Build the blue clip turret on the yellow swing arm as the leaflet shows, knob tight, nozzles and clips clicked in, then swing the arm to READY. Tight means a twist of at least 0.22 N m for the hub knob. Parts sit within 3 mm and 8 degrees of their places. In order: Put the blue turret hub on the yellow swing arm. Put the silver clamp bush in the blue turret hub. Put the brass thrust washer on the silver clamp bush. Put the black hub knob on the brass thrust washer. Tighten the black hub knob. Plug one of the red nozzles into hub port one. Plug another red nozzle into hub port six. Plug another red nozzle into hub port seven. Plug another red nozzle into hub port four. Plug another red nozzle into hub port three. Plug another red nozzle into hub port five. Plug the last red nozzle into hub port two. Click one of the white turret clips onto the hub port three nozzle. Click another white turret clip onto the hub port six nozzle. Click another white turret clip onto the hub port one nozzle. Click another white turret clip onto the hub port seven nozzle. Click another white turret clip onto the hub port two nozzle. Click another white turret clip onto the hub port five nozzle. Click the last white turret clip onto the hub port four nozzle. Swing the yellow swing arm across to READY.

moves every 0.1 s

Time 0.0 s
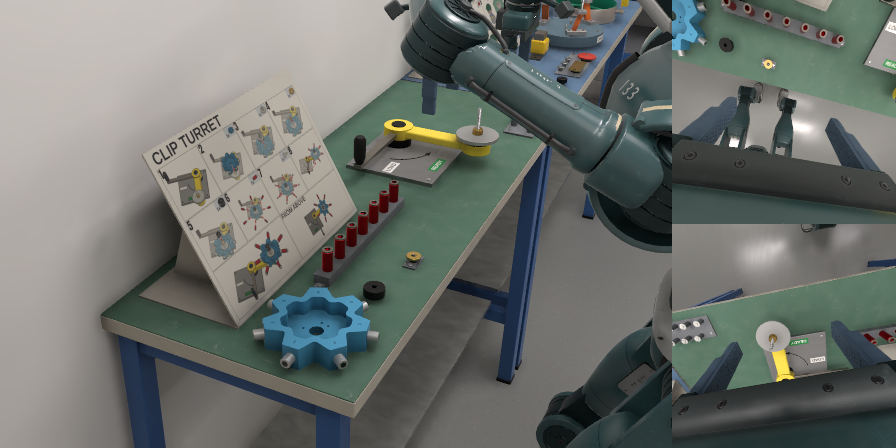C530 R588647640500600500458500409110e662581639 L542631570501600500543500590110e531582496

hold
B501502499
B502506498
B504511496
B506516494
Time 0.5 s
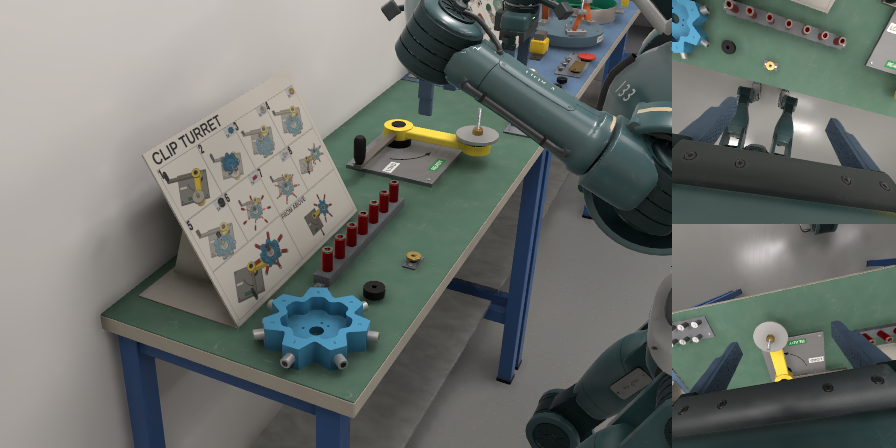C530 R587647638500600500457500410110e661581637 L540631568501600500544500590110e530582495

B508522492
B510526491
B511530489
B512532488
B513534487
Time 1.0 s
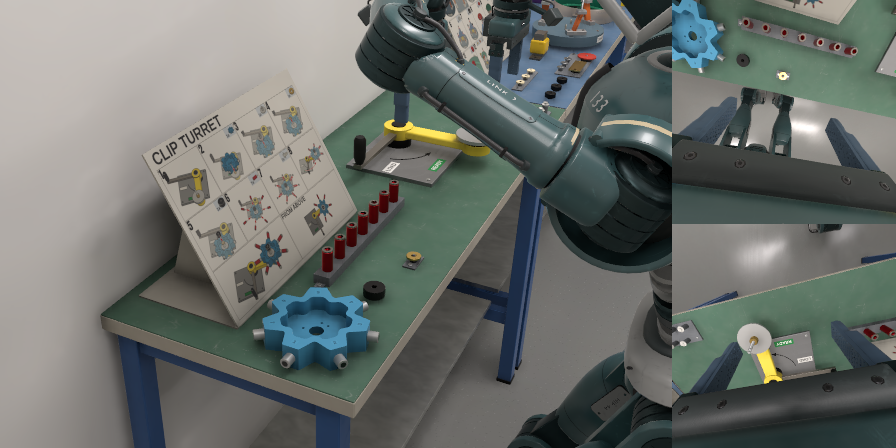C530 R579646628500600500454500411110e654581625 L530631560501600500547500588110e517582488

B513535487
B513536487
B513535488
B513533488
B512530489
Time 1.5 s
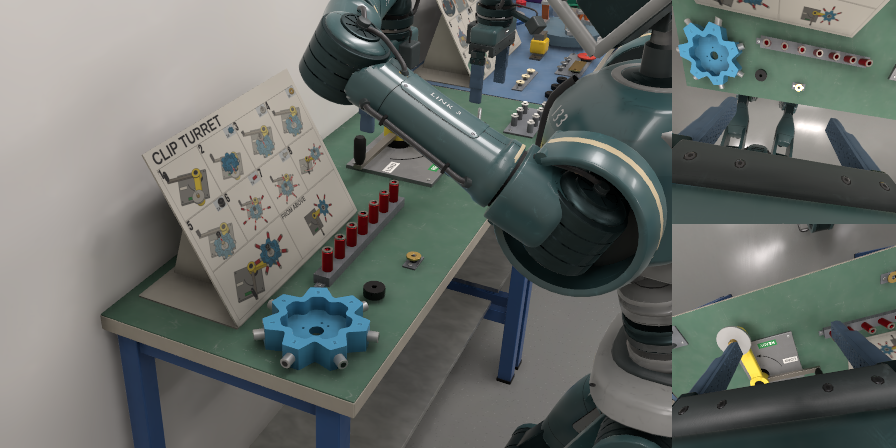C530 R570646616500600500449500414110e645581610 L518631551501600500552500586110e501582479

B510527490
B508523491
B507518493
B505513495
B503508497
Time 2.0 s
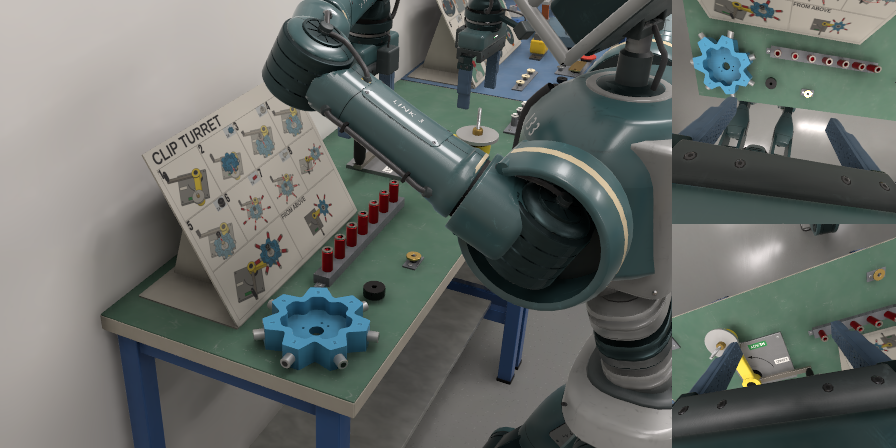C530 R565647610501600500447500415110e639581601 L510631546501600500554499584110e491582474

hold
hold
hold
hold
hold
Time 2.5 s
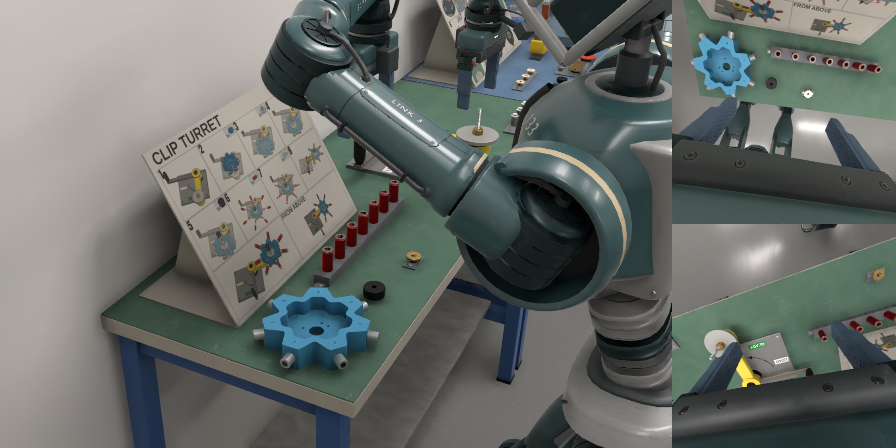C530 R565647610500600500447500415110e638581600 L511631546501600500554500584110e491582474

R498496499501500502500 L499495496
R495492497501500505500 L497491490
R488490492497502511500 L490493473
R480490487492504518460 L484499456
R478492485486505523460 L481506446
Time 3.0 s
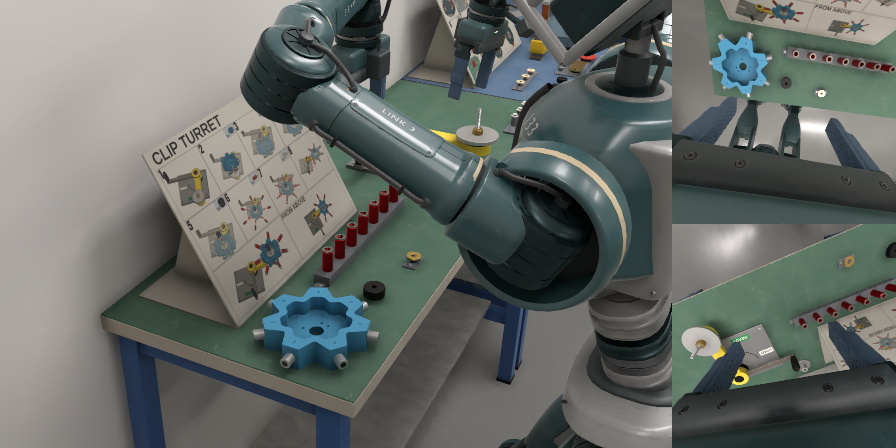C530 R558642606480598493445483418100e643586600 L506629532500600501554499584110e486582463

R481494486482507526460 L481510445e482507445
R485496489482506524460 L484512452e487508450
R487497491484504519460e503587507 L486512458e491510456
R488498491485504516463e493579502 L485512459e494512458
R486498488485504513500e492555498 L483514454e496515452
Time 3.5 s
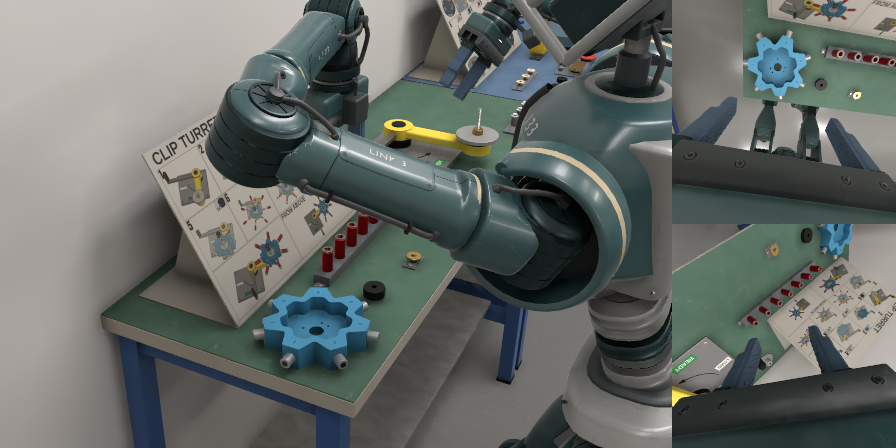C530 R550640600443576468453439437055e649627604 L497635506500600501554499584110e480587436

R482497483486504509500e493526499 L482517447e500518445
R478498479488503504500 L481518445e505520442
R477500478490503500500 L481518446
R479501479490503498500e487491508 L482516451
R480503479490502497500e481511507 L484515455
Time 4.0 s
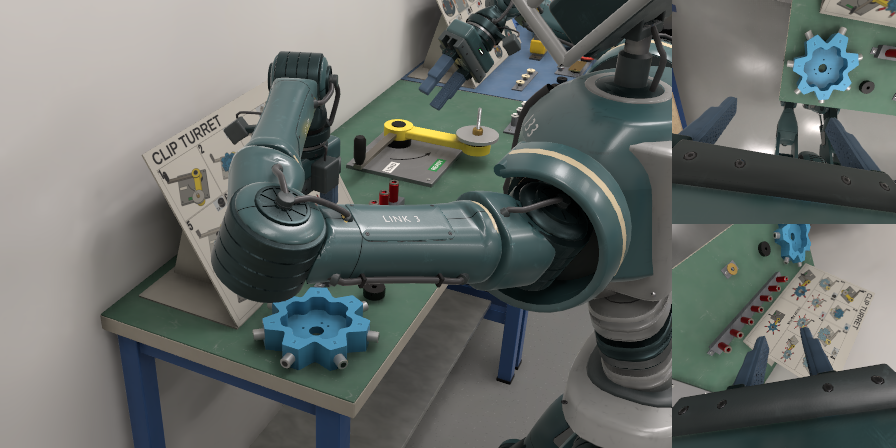C530 R539639588439566456452425454040e644630606 L487645477500600501554499584110e484599406

R477506474489502495500e467526507 L484515454
R471508465487501492500e456528508 L482517450
R468510458487501489500e448527506 L480519446
R469513455487502486500e446523502 L480519446
R471517453489502484500 L481518447
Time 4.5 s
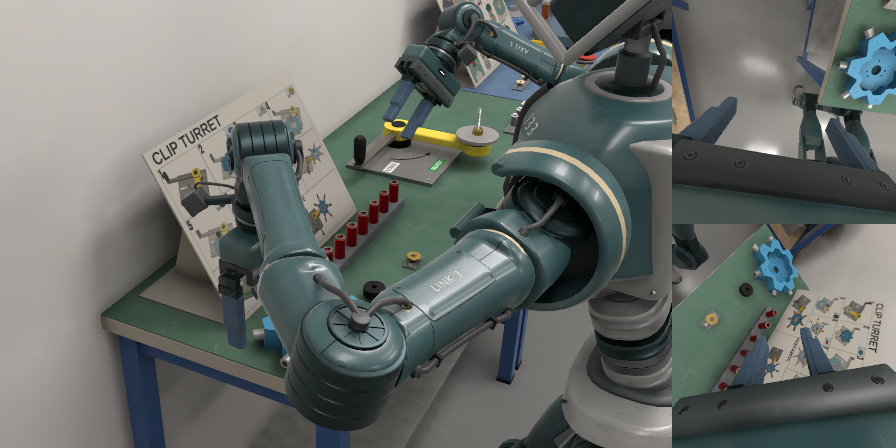C530 R524645567451566443435428473040e619643609 L478654449501600500554499584110e500612381

R473519453491502482500 L482518450500500501500
R475521452494502481500 L485515460
R479524452497503480500 L490509473
R482526453502504479500 L494504487
R484528453506504479500 L497501496
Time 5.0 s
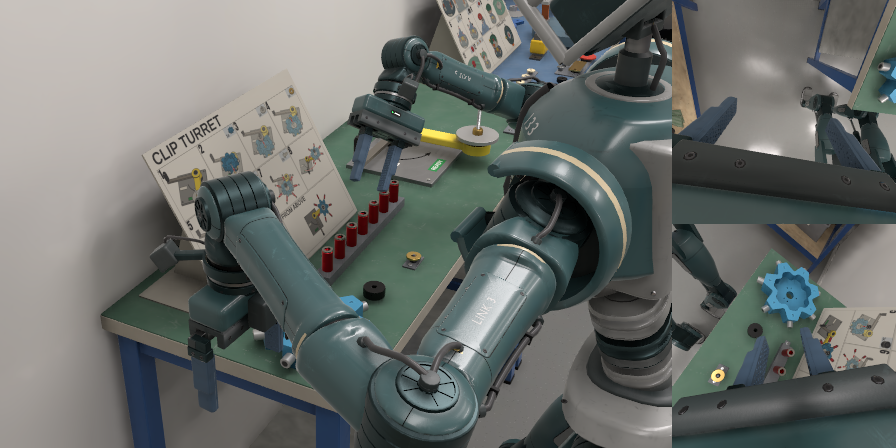C530 R512658540475578442412457480040e590648603 L473660433500600501554500584110e514620372

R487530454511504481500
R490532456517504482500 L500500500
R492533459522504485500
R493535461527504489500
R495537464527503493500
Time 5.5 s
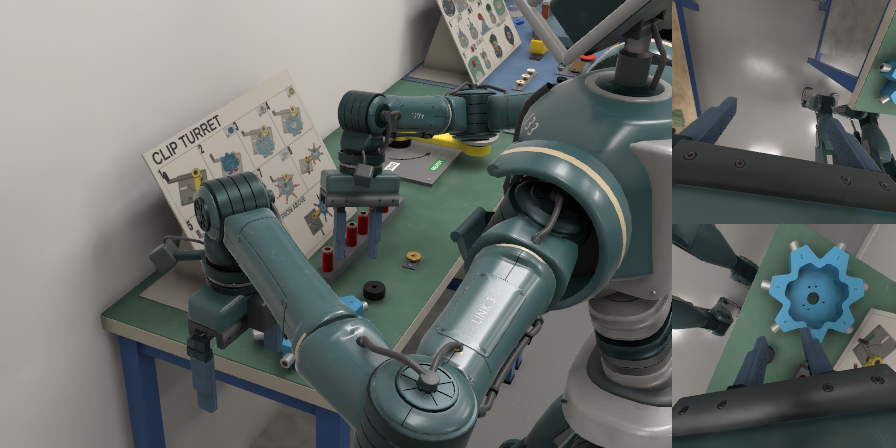C530 R507676517496598478403491478040e560644586 L473660433500600500554500584110e514620372

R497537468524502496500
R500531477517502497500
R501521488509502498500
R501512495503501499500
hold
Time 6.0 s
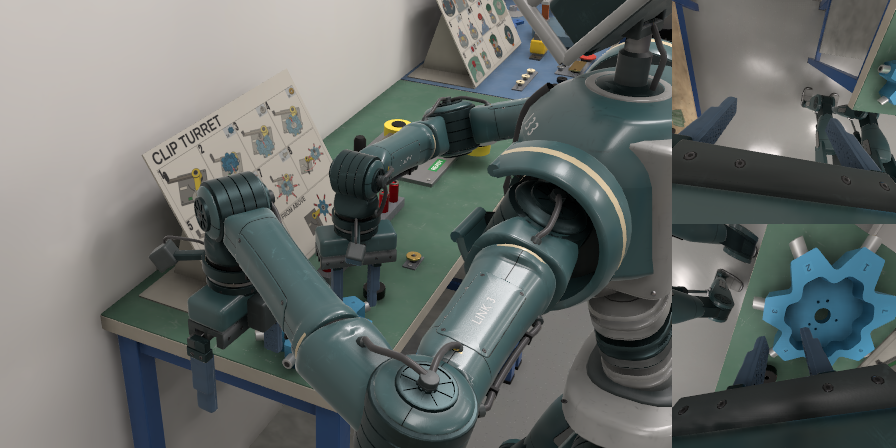C530 R507689508500600500402500480040e548644571 L473660433500600500554500584110e514620372

hold
R500500500
hold
R504500498
R511499493
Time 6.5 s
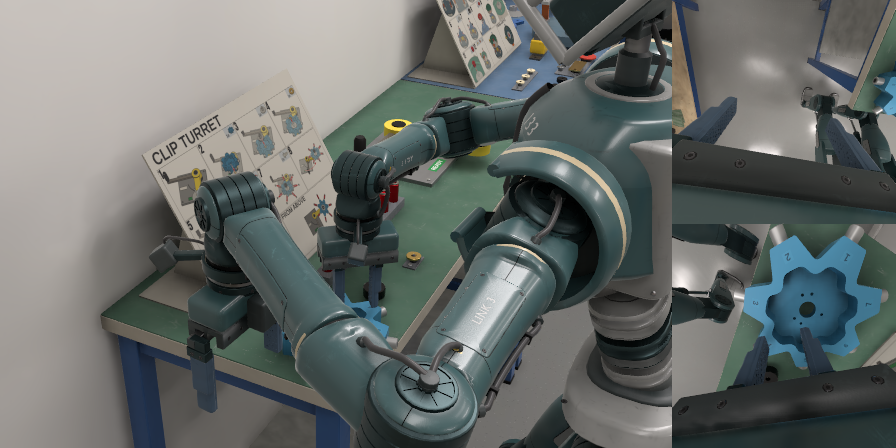C530 R509689508499600500402499480040e548644571 L473660433500600500554500584110e514620372

R512506492e499497501
R508516495e499497501
R503520499
R501518500
R500519500500500499500
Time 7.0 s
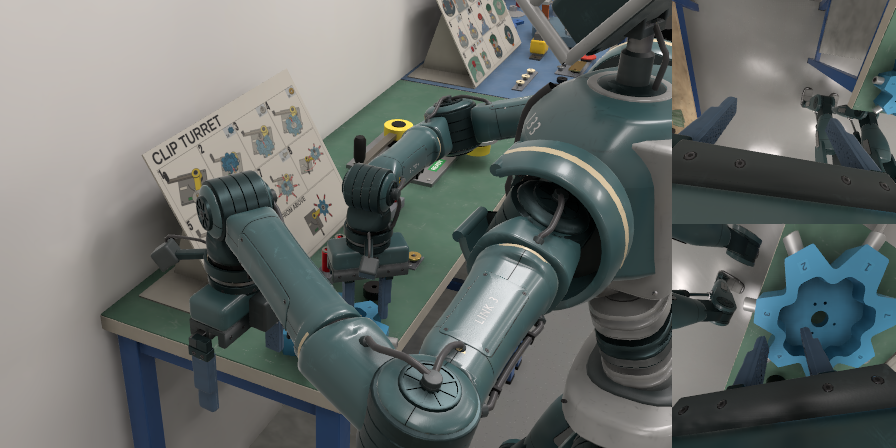C530 R512692506500600500402500480040e548643571 L473660433499600500554500584110e514620372

hold
hold
hold
hold
R500515500
R500510500
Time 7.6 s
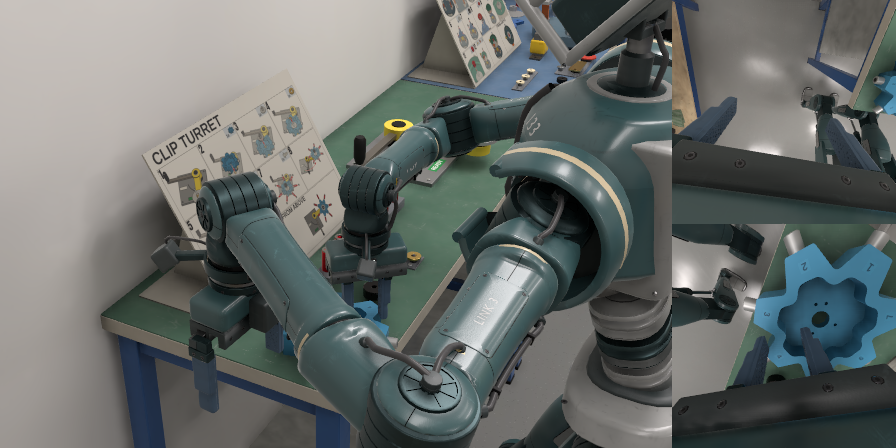C530 R512693506501600502402502480040e548643570 L473660433500600500554500584110e514620372

R500501500
R500491500
R500486500
R500488500
R500494500
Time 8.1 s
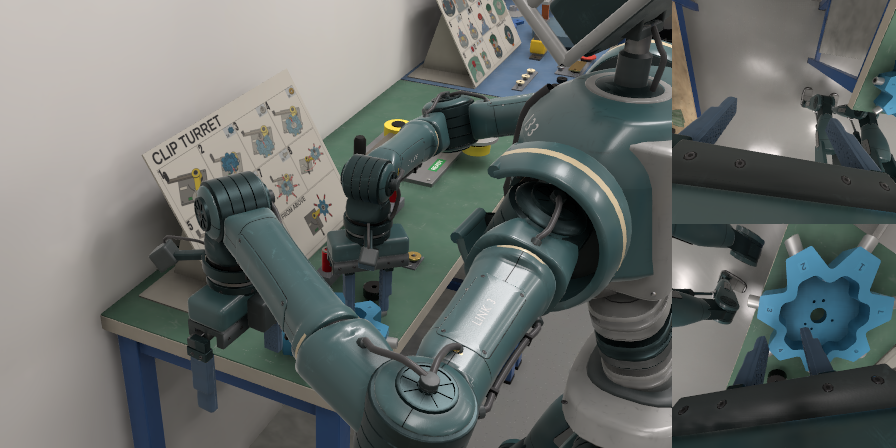C530 R512688506500600500402500480040e547641571 L473660433500600500554500584110e513620372

R499498500
hold
hold
R503506497
R507512496500501500500
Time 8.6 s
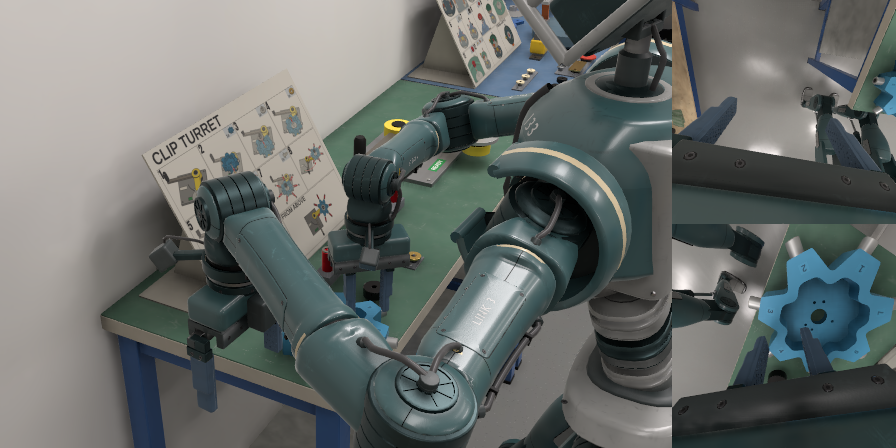C530 R513690505500600500402500480040e548642571 L473660433500600500554500584110e514620372

R505517497
R502519499
R500516500
R500510501
R500505500
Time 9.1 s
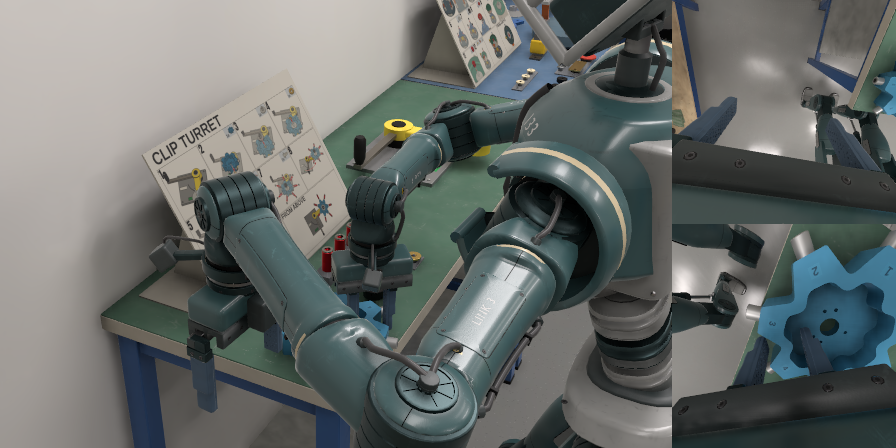C530 R514697505500600500402500481040e549645571 L473660433500600500554500584110e514620372

hold
R500500500
hold
R500500500500500500460
hold
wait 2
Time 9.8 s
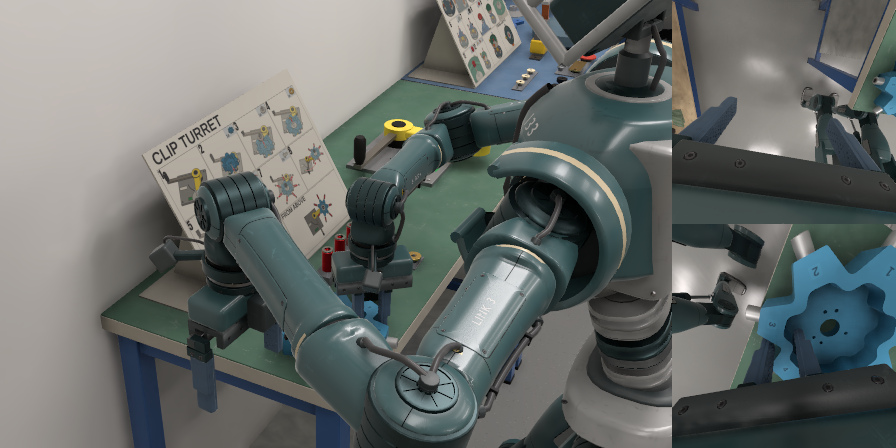C530 R513697505500600500402500481023e549645571 L473660433500600500554500584110e514620372

hold
hold
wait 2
R500496500
R500491500
R500480500
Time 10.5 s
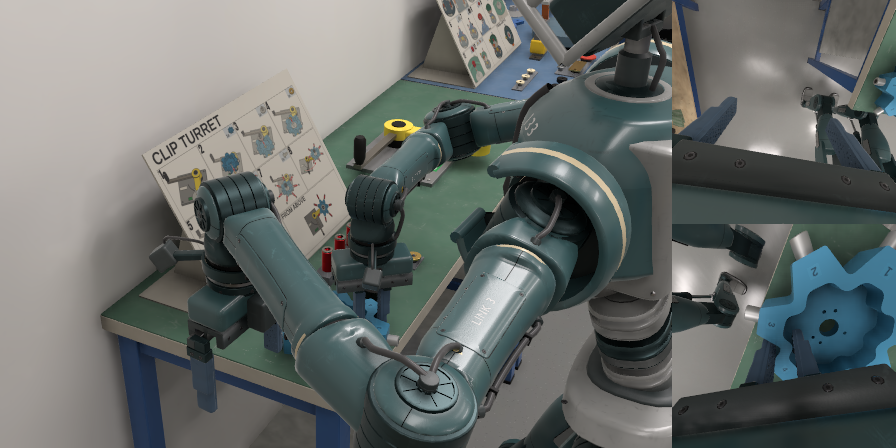C530 R514696505501600500402501481022e549645571 L473660433500600500554500584110e514620372

R500470499500499500500
R500459499500500499500
R500454499500503498500e489462501
R499463500500502500500e492458505
R499476500500499503500e497475504
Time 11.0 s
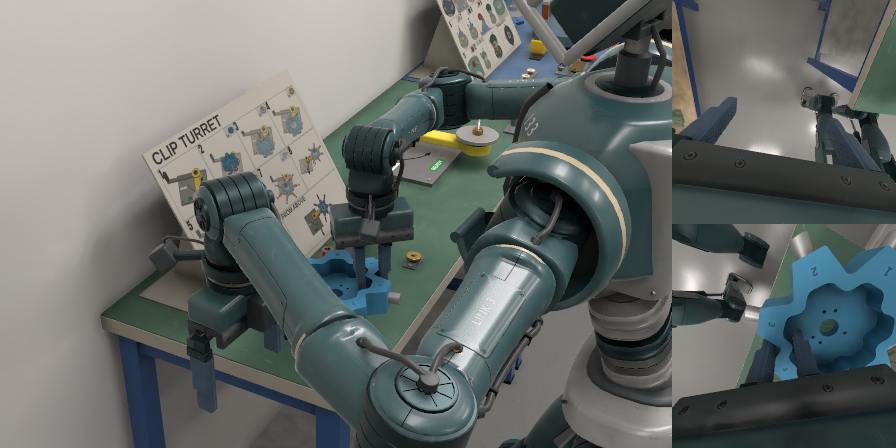C530 R514676504503600500402503482022e545630572 L473660433500600500554500584110e514620372

R499488500e500491503
Re500497501
R499499500500500501500
hold
B500499500
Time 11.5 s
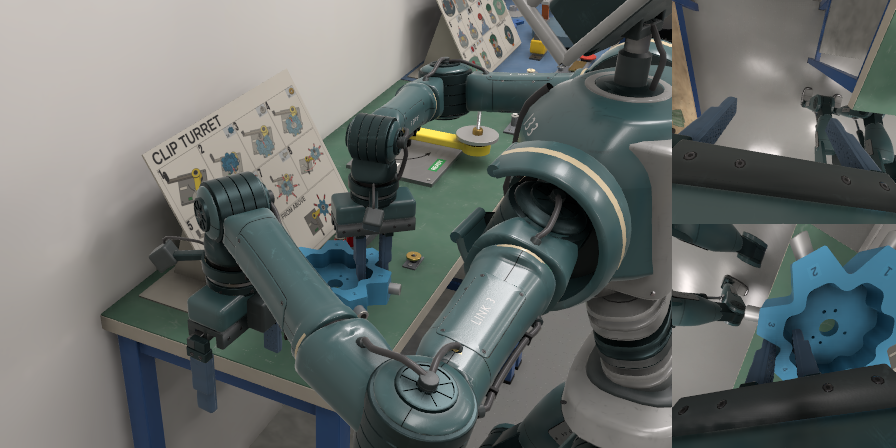C530 R514673504501600500402501481022e544627572 L473660433500600500554500584110e514620372

B500496500
B501489500
R500499501499500501500 B503482500
B504476500
B504471500
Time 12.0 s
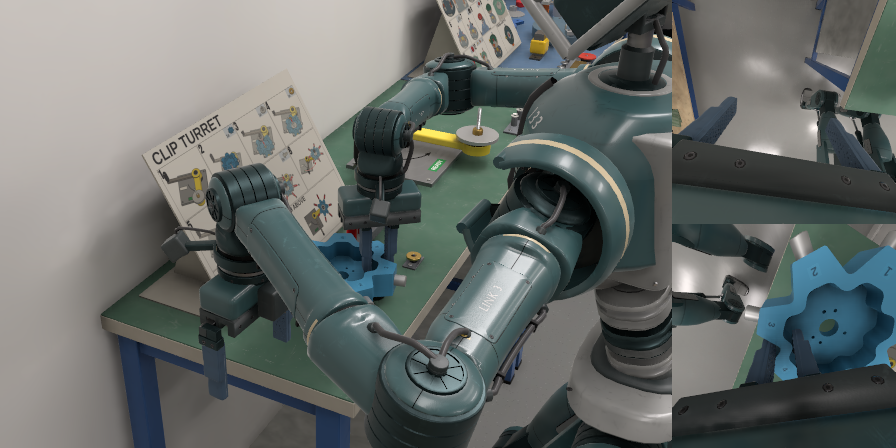C530 R516673511500600500402500481022e548628579 L475660439500600500554500584110e517620378

R501499500500500501500 B503468500
B504467499
R500499500 B504469499
B504473500
B503478500
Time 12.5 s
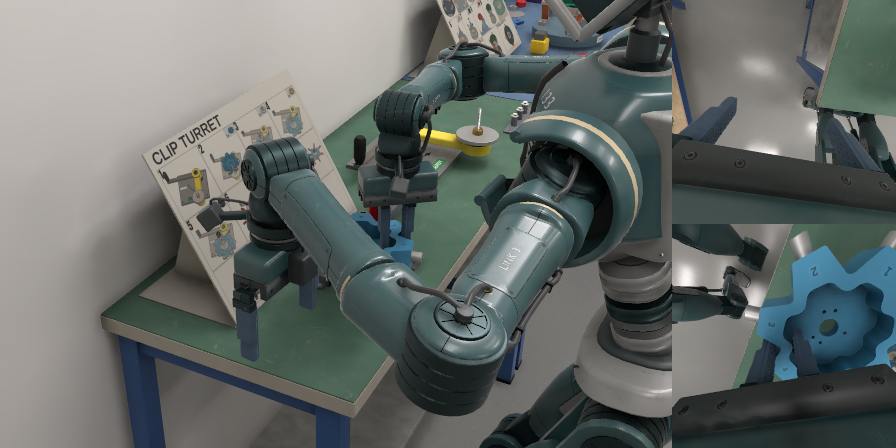C530 R524673527500600500402500482022e555628595 L483660455500600500554500584110e524620394

B502484500
B501491500
hold
hold
hold
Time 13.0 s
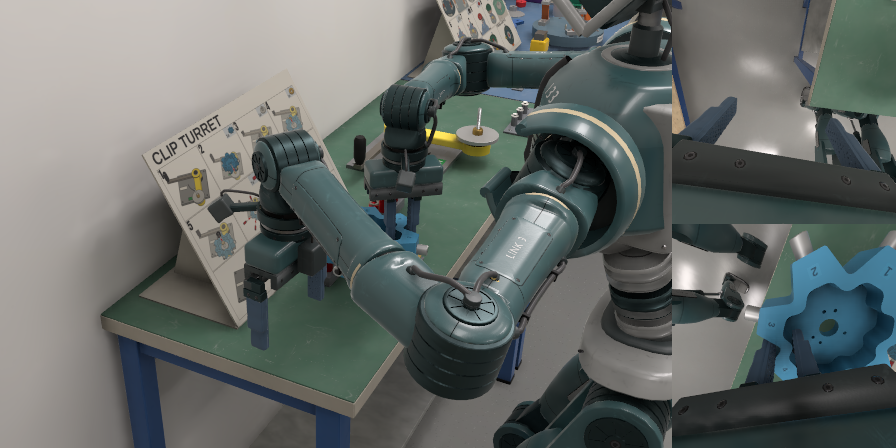C530 R526673531500600500402500481022e557628599 L485660459500600500554500584110e526620398

hold
hold
R501493503500502501500
R503485509500506501500
R508477524500516501500e512478523
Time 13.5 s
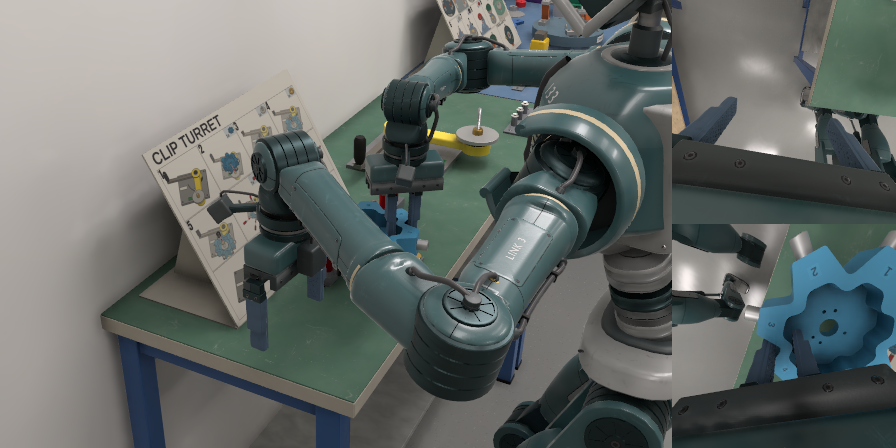C530 R526671533499600500401499485022e558626601 L485660459500600500554500584110e526620398

R513474538500526500500e520474533
R515475547499533500500e529483539
R516479550500537500500e533487539
R517482552500539500500e540478538
R518485553500540500500e544482536
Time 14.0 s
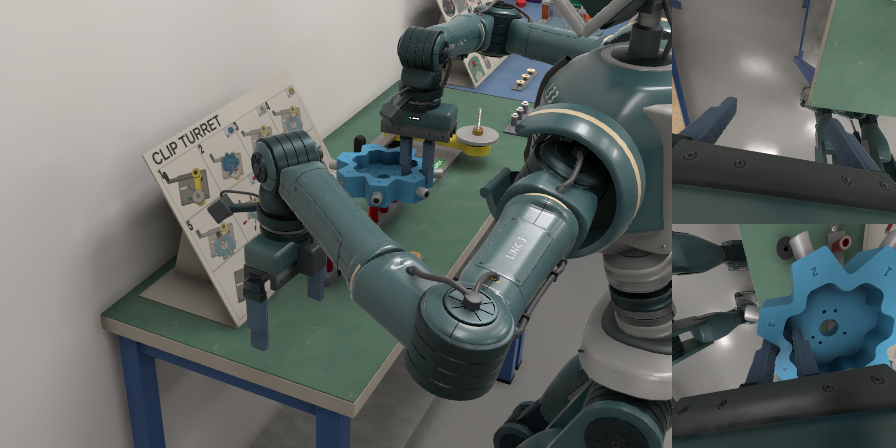C530 R534659557500600500411500546022e574615621 L485660459500600500554500584110e526620398

R518487556500540500500e547490532
R519490557500538500500e550493528
R519491558501538500500e551497524
R520491559501538500500e551499519
R520494559501537500500e551499515
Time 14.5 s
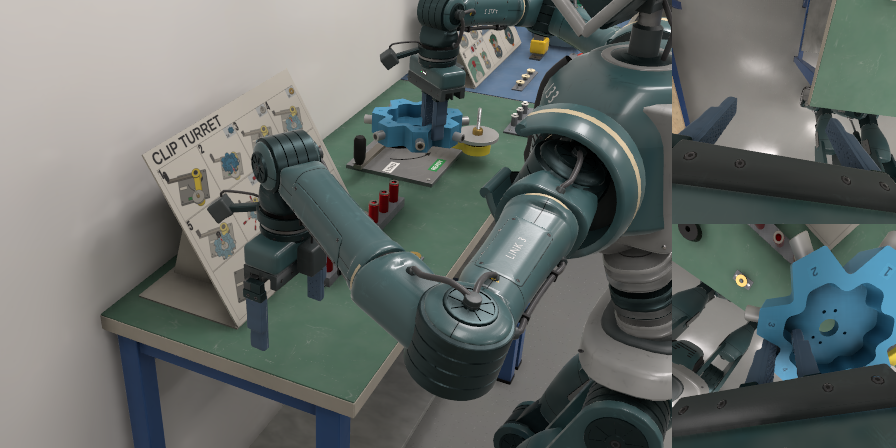C530 R544654589499600499465500594022e601612636 L485660459500600500554500584110e526620398

R520496559501536500500
R519498559500536499500
R519499559500537499500
R520501559501538500500
R520502559502538500500
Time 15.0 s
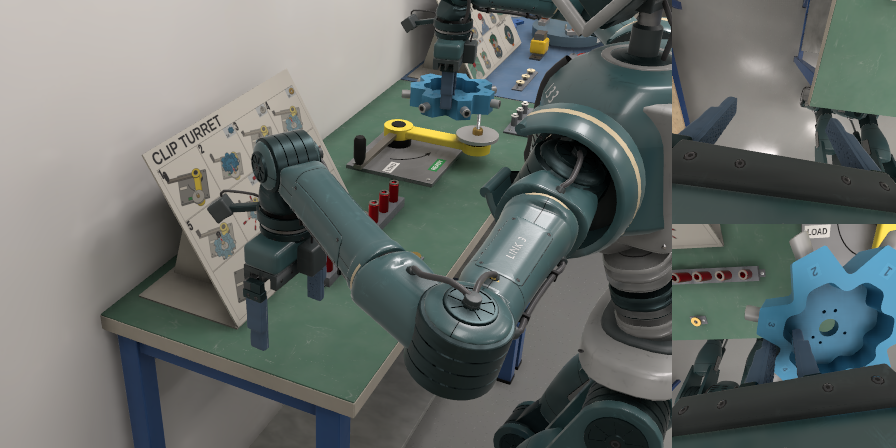C530 R554653621499600499535501594022e626614640 L485660459500600500554500584110e526620398

R520503557501538499500
R519505556501539499500
R519507556501539499500
R519508556501537499500
R518509555501532499500
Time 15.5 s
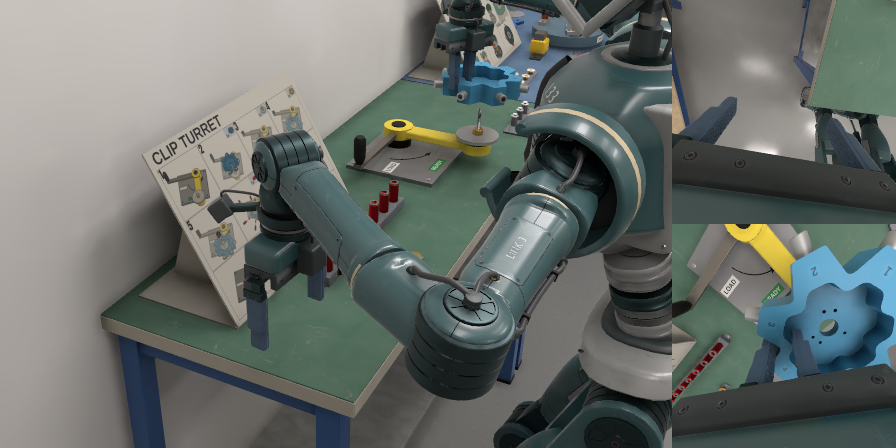C530 R563657652499600499589501546022e637616639 L485660459500600500554500584110e526620398

R517510551501526499500e501499499
R512508537501516500500e500498500
R507504521501507500500
R503502509
R500500502
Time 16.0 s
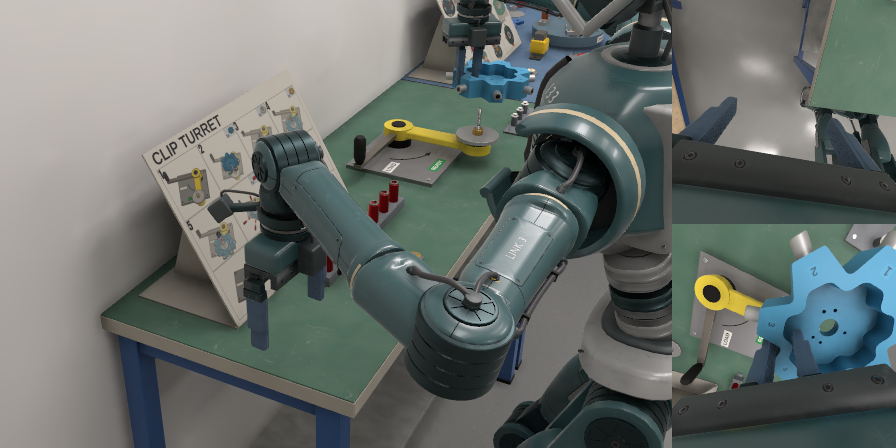C530 R569661670499600500598501520022e638616639 L485660459500600500554500584110e526620398

R499499500500500499500
hold
hold
R500498499501500499500
hold
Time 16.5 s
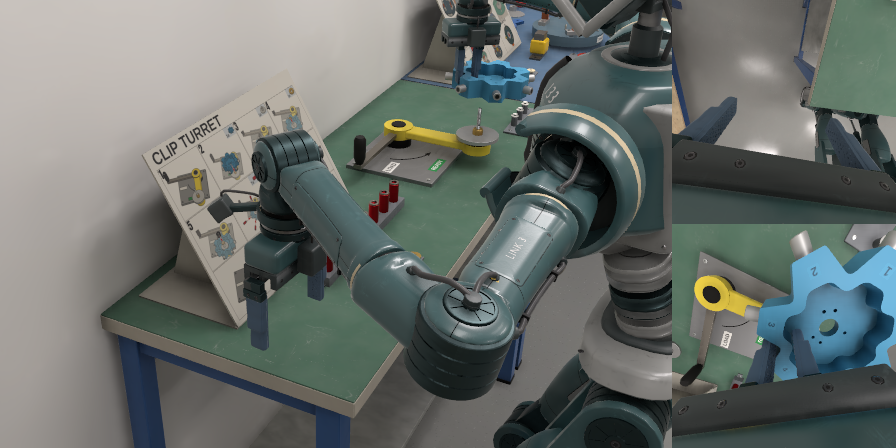C530 R569661670500600500598500520022e637616639 L485660459500600500554500584110e526620398

R498499497500500499500
R496499492
R492499484
R488498475
R486500472501499499500
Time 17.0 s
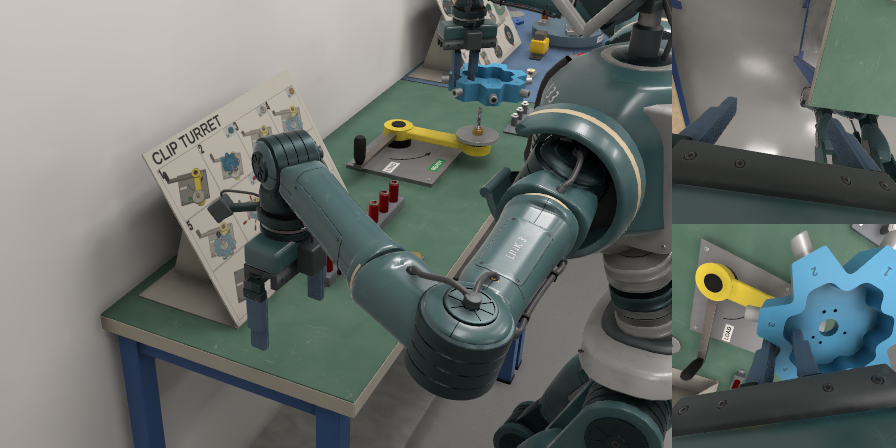C530 R566660663500600500598500520022e636616639 L485660459500600500554500584110e526620398

R488503475
R492507483
R497512493
R500516499
R500517500
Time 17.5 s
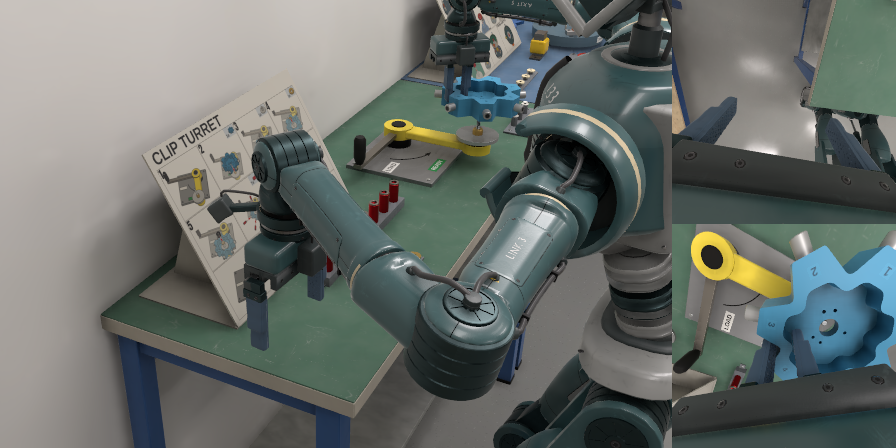C530 R562666656500600501598500521022e635617639 L485660459500600500554500584110e526620398

R500516500
R500513500
R501508500
R501503500
hold
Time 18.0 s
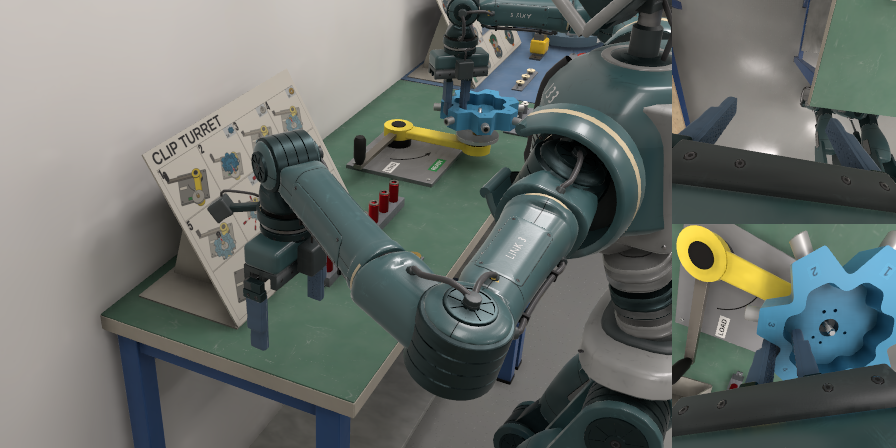C530 R562672656500600501598500521022e636619639 L485660459500600500554500584110e526620398

hold
R500501500
R500504500
R500507500
R500509499500501500500
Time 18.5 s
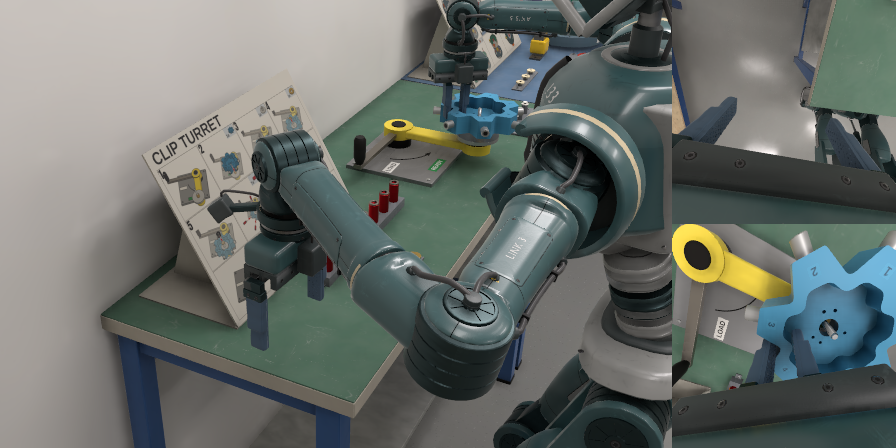C530 R562675656500600501598500521022e636620639 L485660459500600500554500584110e526620398

R500509499
R501507500
R501506500
R501507500
R500506500
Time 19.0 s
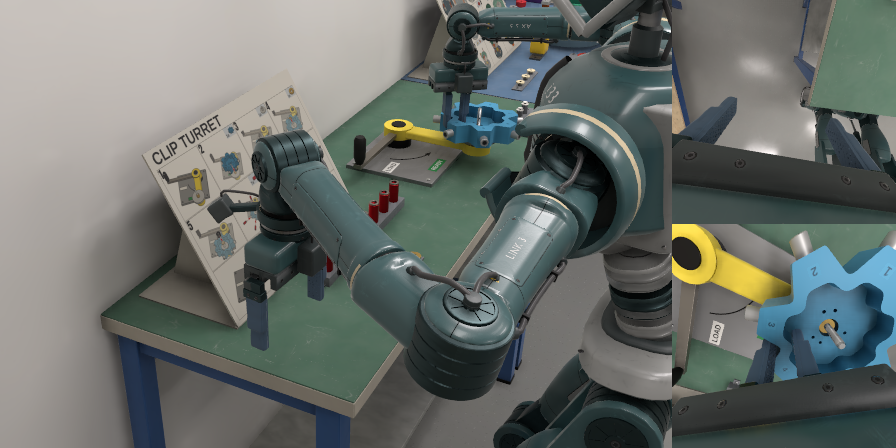C530 R562680656500600500598500520022e636621639 L485660459500600500554500584110e526620398

R500503500
R500501500
hold
hold
R500501500501500500518
hold
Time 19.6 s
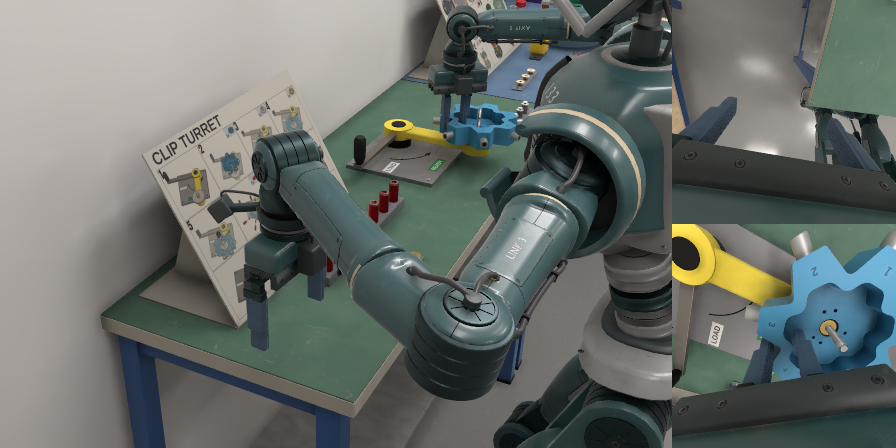C530 R562680656500600501598500520031e636621639 L485660459500600500554500584110e526620398

R500501500500500500500
R500500500
R500498500
R500494500
R499485500
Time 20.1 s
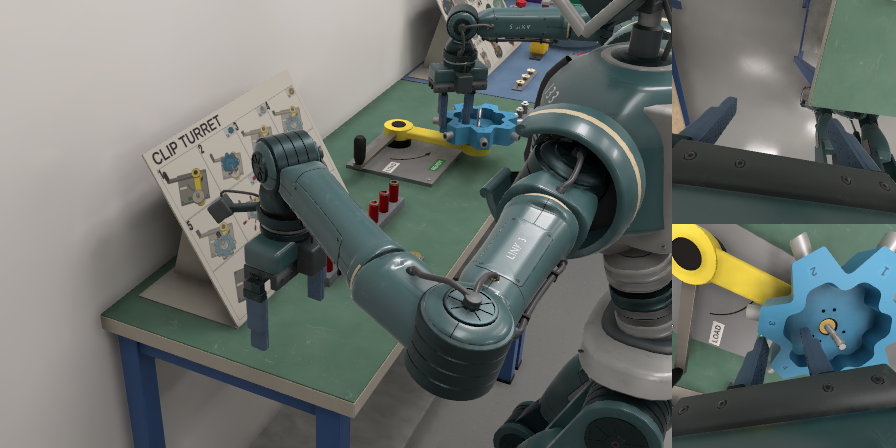C530 R562679656500600501598500520040e636621639 L485660459500600500554500584110e526620398

R497475500500500502500
R485473503499506505504e493491502
R464479508497515509500
R447489511495523511500
R440498510492530511500
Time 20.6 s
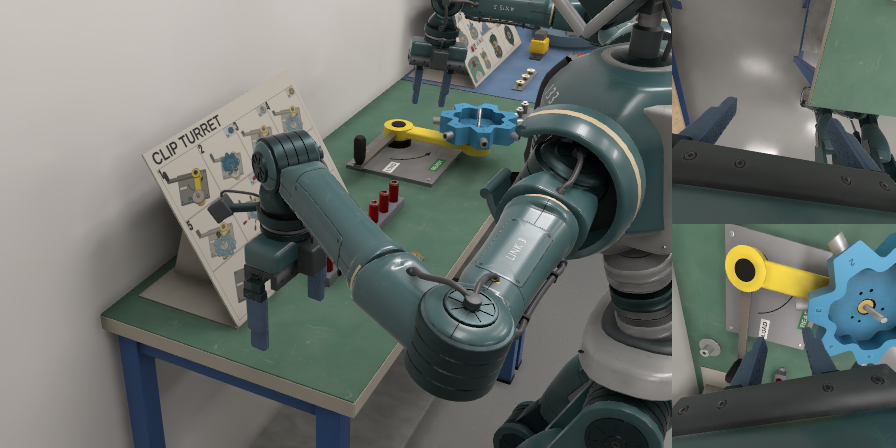C530 R545668659485599497599514493044e627618640 L485660459500600500554500584110e526620398

R438504506490533510500
R438508503489533508500
R439512499489532507500
R439514494488533507500
R443518487488533506500
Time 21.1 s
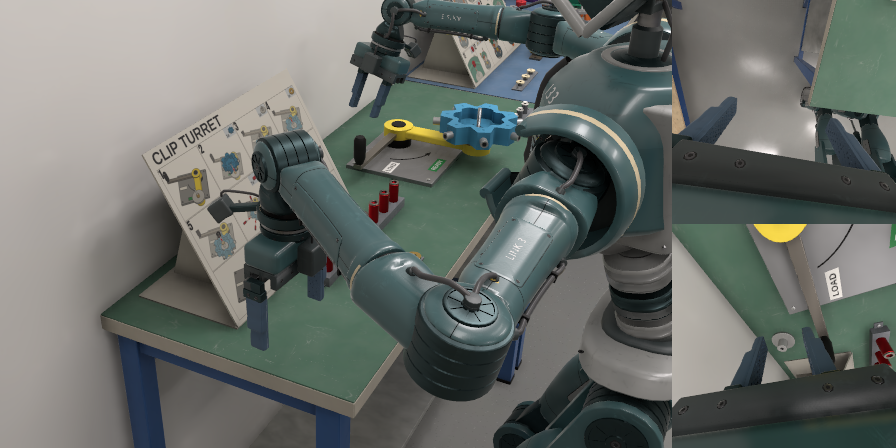C530 R511674657468594489573517434044e601623636 L485660459500600500554500584110e526620398

R446521480487533505500
R453525474487532504500
R462529470487528502500
R475529475490520500500
R486523485495511499500
